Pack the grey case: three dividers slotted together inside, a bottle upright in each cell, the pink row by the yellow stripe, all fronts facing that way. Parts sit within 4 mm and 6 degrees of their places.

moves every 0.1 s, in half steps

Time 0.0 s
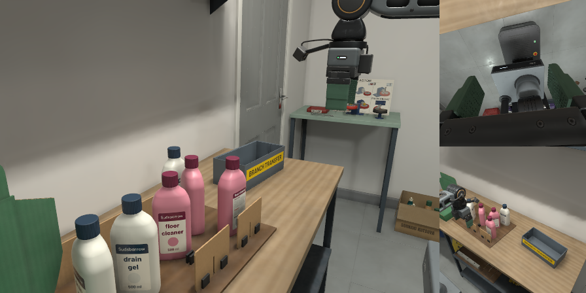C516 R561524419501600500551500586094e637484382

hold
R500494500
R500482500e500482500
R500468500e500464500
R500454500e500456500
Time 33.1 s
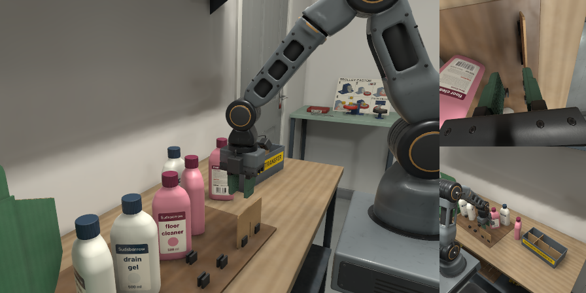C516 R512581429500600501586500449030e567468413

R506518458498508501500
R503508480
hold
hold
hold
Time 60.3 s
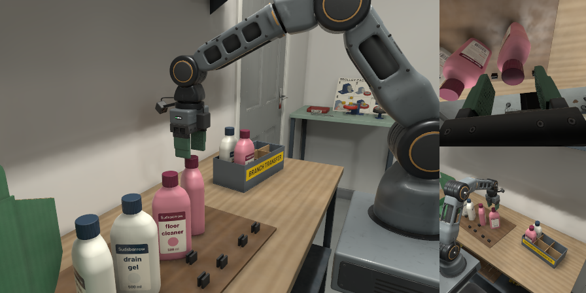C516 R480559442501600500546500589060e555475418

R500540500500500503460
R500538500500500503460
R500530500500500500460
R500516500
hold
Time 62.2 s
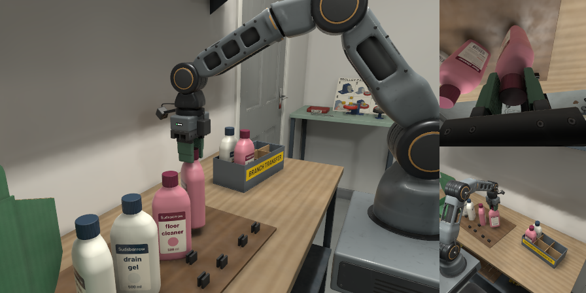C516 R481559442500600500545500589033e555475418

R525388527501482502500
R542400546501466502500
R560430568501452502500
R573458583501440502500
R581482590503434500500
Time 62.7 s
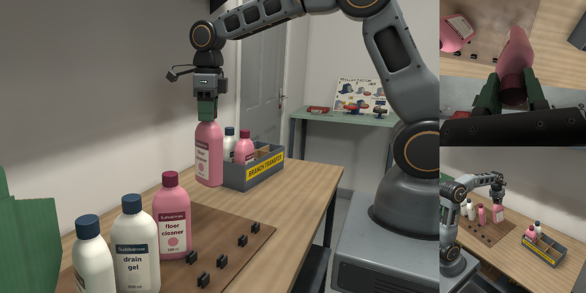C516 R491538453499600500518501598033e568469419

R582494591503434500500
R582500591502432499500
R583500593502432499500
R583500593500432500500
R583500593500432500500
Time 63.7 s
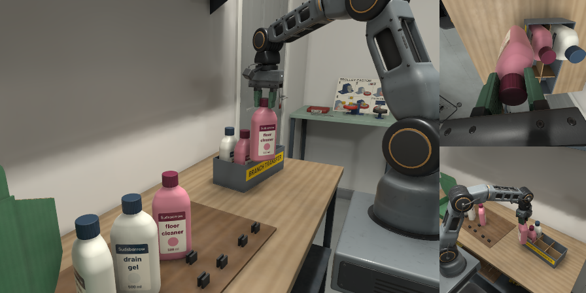C516 R536538504499600499409500542033e580469434

R573500596500434500500
R543502595500444500500
R509504593503456500500
R473506582503472500500
R451506568503486500500
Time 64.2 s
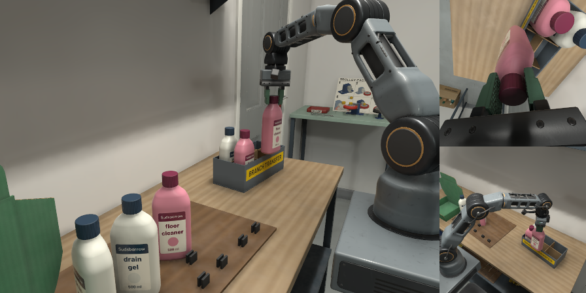C516 R545540527500600499400500499033e578481452

R448506548
R460502530
R481498511500500500500
hold
R500498500
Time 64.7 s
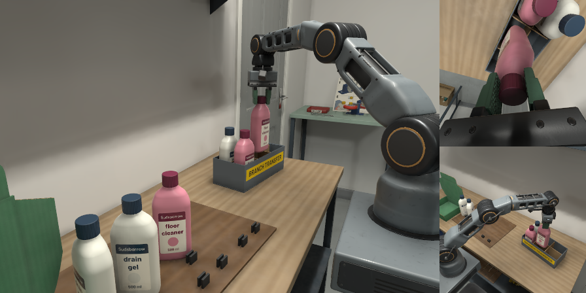C516 R536541536500600499400500495033e572491459

R500496500
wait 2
R499504498
R498512497
R498520497
R499526498
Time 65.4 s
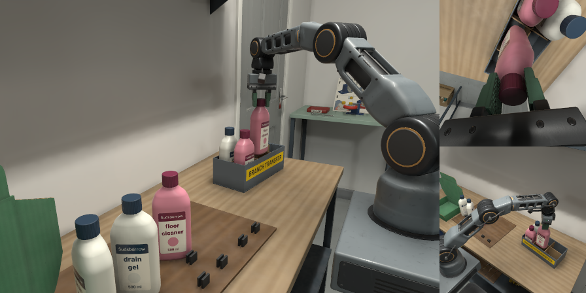C516 R535544536500600499400500495033e572491459

R500538500
R500550500
R500562500
R502566499
R502560499
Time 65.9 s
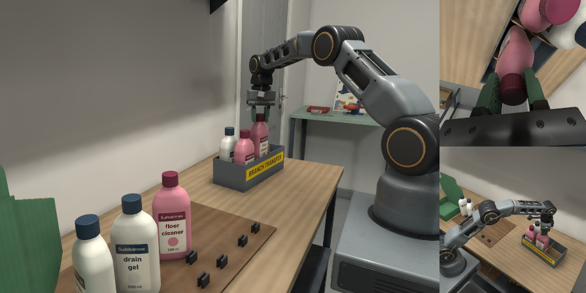C516 R535559536500600499400500495033e571493461

R500548500
R500532500
R500520500
R502506499
R500502497500500500518
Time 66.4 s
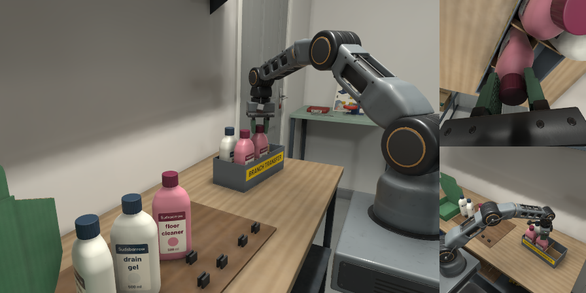C516 R535568536500600499400500495033e571495462

hold
hold
R500502500
hold
hold
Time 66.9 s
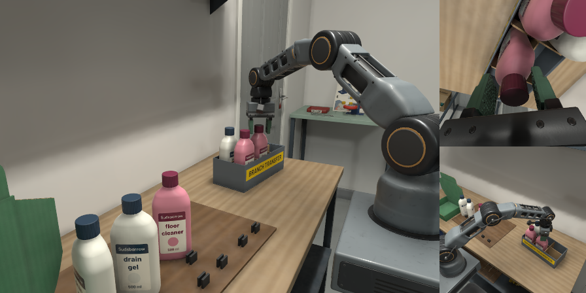C516 R535568536500600499400500495051e571495462

hold
hold
hold
hold
hold
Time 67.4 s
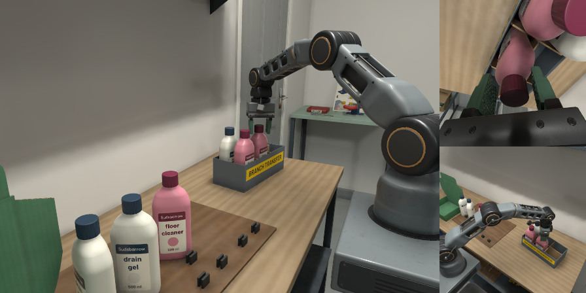C516 R536568536500600499400500495051e571495462

hold
hold
R500480500
R500456497
R495438486500502500500
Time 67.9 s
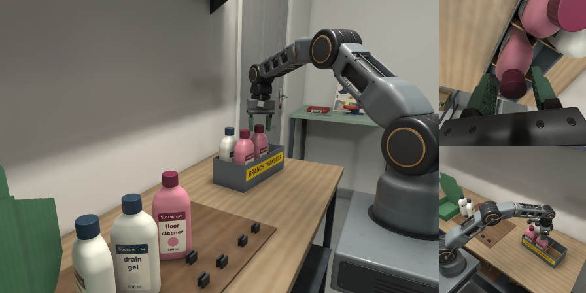C516 R536564536500600499400500495051e571494461

R484436472502504499508
R469458444504510499500
R456482416506514501500
R445494399506518501500
R442498394507520500500
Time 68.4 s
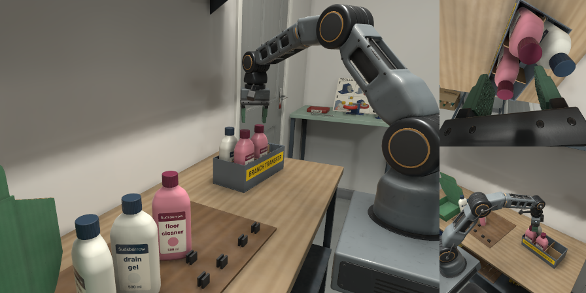C516 R526554519500600503400500506059e570481448

R441502389506520498500
R441502389506518498500
R442500391506518498500
R443500393507520500500
R442500391507520500500
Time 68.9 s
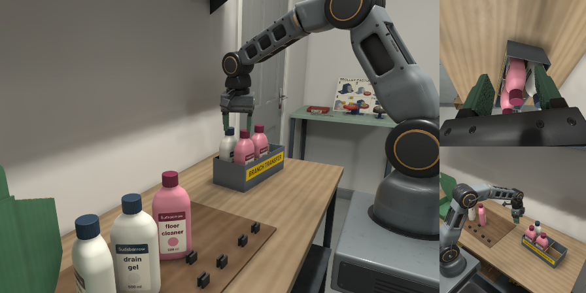C516 R513555493502600509402500521059e568472431

R441500389506518498500
R441500389504518499500
R442500391506520498500
R443500393505520496500
R442502391505520496500
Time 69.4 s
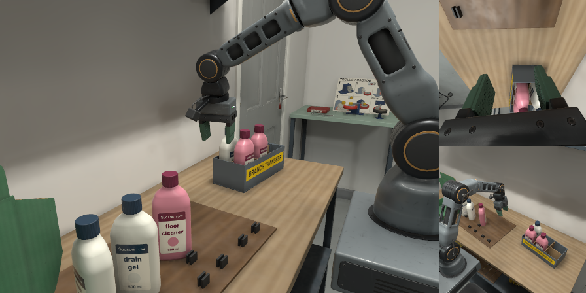C516 R496555460507598516408500540059e563471420

R441502389505520496500
R441500389505520496500
R442500391505520496500
R443500393505518496500
R447500397505518496500
